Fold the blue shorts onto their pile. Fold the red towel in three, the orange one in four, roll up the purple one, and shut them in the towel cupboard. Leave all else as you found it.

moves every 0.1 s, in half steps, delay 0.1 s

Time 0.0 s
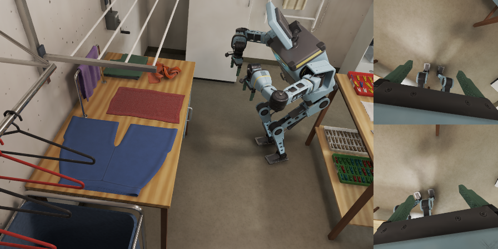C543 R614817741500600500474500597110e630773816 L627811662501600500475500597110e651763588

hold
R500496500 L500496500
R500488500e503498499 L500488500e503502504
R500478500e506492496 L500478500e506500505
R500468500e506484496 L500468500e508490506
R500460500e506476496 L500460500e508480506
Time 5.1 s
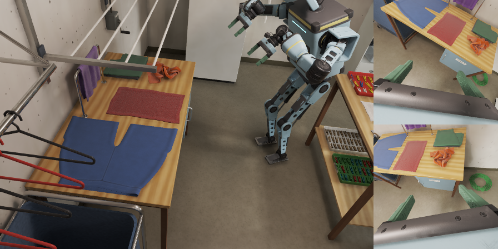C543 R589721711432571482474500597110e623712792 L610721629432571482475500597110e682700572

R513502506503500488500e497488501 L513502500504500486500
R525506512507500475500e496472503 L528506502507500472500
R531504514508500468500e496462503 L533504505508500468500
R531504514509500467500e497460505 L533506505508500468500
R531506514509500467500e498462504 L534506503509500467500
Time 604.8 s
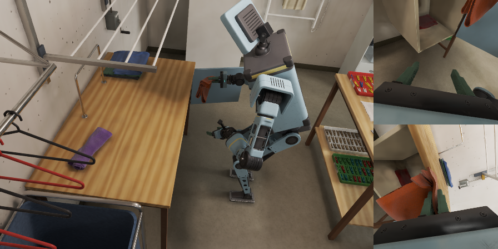C543 R558801685401513507488402513010e688785675 L565846605455556570584499554080e601790494

R500500500
hold
hold
hold
hold
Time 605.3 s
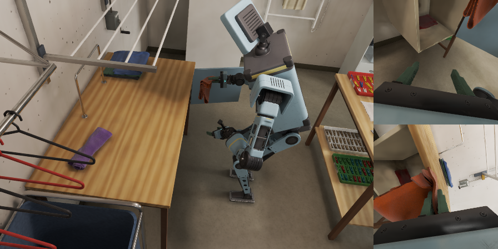C543 R558801685401513507488402513010e688785675 L565846605455556570584499554080e601790494

hold
hold
hold
hold
hold
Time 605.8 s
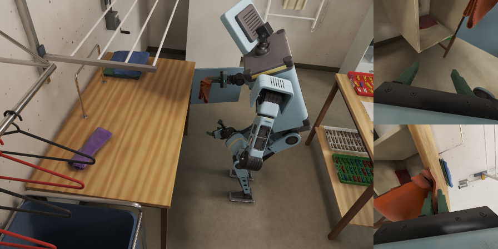C543 R558801685401513507488402513010e688785675 L565846605455556570584499554080e601790494

hold
hold
hold
hold
hold
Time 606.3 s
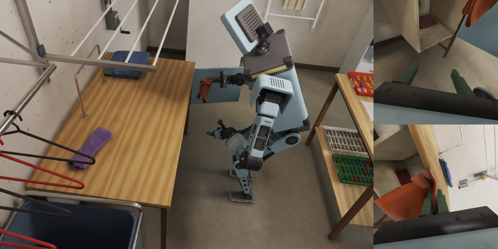C543 R558801685401513507488402513010e688785675 L565846605455556570584499554080e601790494

hold
hold
hold
hold
hold
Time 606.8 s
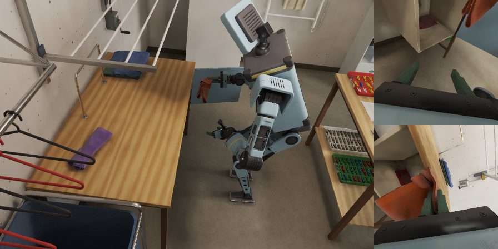C543 R558801685401513507488402513010e688785675 L565846605455556570584499554080e601790494

hold
hold
hold
hold
hold
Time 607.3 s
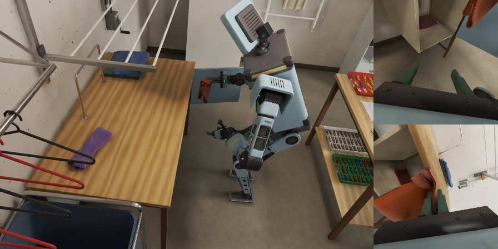C543 R558801685401513507488402513010e688785675 L565846605455556570584499554080e601790494

hold
hold
hold
hold
hold
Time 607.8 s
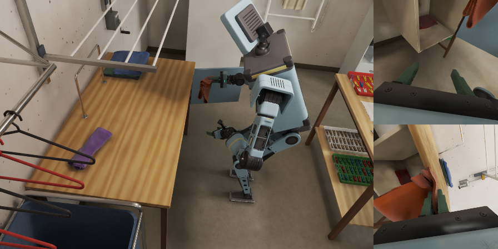C543 R558801685401513507488402513010e688785675 L565846605455556570584499554080e601790494

hold
hold
hold
hold
hold
